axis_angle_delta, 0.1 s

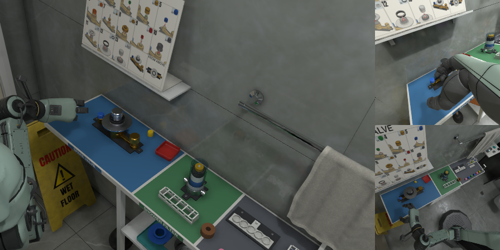R 524 506 151, 51 57 -65, 75 -66 1, 65, tips 19 14 149, 31 98 150, 8 98 150, -13 49 80. Camera 7 -450 988, 61 47 -64, 68 -72 12

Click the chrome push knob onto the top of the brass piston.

done
